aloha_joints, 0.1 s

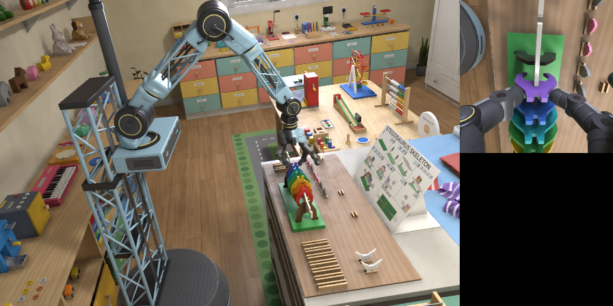R joints 1 43 12 109 -18 28 15, 687 95 180, 3 1 -100, 99 14 3, 33, tips 0 -29 176, 30 98 174, 0 28 178, -30 99 174. Torso joints 619. Camera 612 -1371 1071, -12 87 -48, 99 7 -12
[0.022, 0.746, 0.217, 1.910, -0.310, 0.484, 0.267, 0.22, 0.000, -0.029, 0.176, 0.030, 0.098, 0.174, 0.000, 0.028, 0.178, -0.030, 0.099, 0.174, 0.619]

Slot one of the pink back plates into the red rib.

[0.025, 0.734, 0.221, 1.912, -0.306, 0.493, 0.264, 0.24, 0.000, -0.032, 0.176, 0.030, 0.113, 0.165, 0.000, 0.030, 0.178, -0.030, 0.118, 0.162, 0.619]
